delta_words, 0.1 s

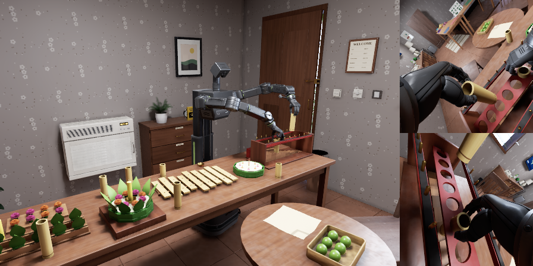R 584 548 1872, -1 100 1, 98 1 -19, 44, tips 13 10 105, 20 67 106, 6 67 105, -8 34 49, -18 34 45. L 719 366 1949, 0 100 0, -31 0 95, 30, tips 13 -17 105, 20 -59 105, 5 -60 106, -8 -36 47, -18 -35 43. Base. Camera 1488, 0 25 97, 100 1 0

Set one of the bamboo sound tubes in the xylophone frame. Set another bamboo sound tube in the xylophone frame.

R up 1 close 1t500501500i500501500m500501500r500500503l501499503 L right 0 close 15t500488498i499505499m500508498r500500500l500500500 B500500500
